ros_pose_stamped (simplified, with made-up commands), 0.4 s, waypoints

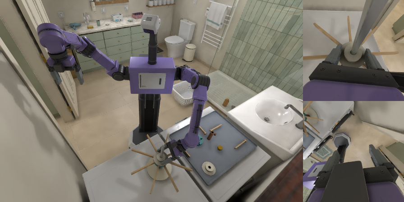R 431 -413 581, 0 0 -100, 0 -100 0, 94. L 622 42 166, 16 -78 -61, -98 -20 0, 70. Base. Camera 1013 -67 1022, -71 6 -70, 4 100 4
right_pose: {position: {x: 0.4306, y: -0.4134, z: 0.5806}, orientation: {x: -1.000, y: 0.000, z: 0.000, w: 0.001}}
right_gripper: {position: 0.0940}
left_pose: {position: {x: 0.6223, y: 0.0417, z: 0.1663}, orientation: {x: 0.696, y: -0.567, z: 0.341, w: 0.279}}
left_gripper: {position: 0.0704}
base: {forward: 0.0000, left: 0.0000, turn_left: 0.000}

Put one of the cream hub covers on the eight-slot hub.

right_pose: {position: {x: 0.4309, y: -0.4134, z: 0.5806}, orientation: {x: -1.000, y: 0.000, z: 0.000, w: 0.001}}
left_pose: {position: {x: 0.6200, y: 0.0523, z: 0.1737}, orientation: {x: 0.696, y: -0.567, z: 0.341, w: 0.279}}
left_gripper: {position: 0.0703}
